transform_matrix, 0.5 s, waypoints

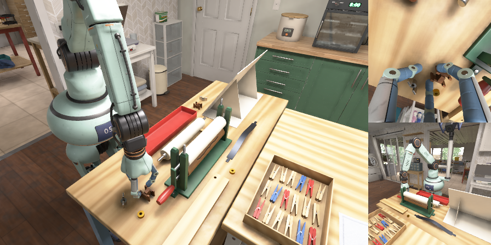R 402 -148 29, 0 -1 -100, 100 1 0, 35, tips 0 -26 146, 22 12 146, -23 12 146. Base. Camera 754 -429 598, -45 68 -58, 83 56 2
matrix: -0.008 1.000 -0.003 0.402 1.000 0.008 -0.007 -0.148 -0.007 -0.003 -1.000 0.029; gripper: 0.035; thumb: 0.000 -0.026 0.146; index: 0.022 0.012 0.146; middle: -0.023 0.012 0.146
base: 0.000 0.000 0.000

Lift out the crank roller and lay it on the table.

matrix: -0.005 1.000 -0.004 0.402 1.000 0.005 -0.005 -0.148 -0.004 -0.004 -1.000 0.049; gripper: 0.084; thumb: 0.000 -0.052 0.146; index: 0.045 0.026 0.147; middle: -0.045 0.026 0.147
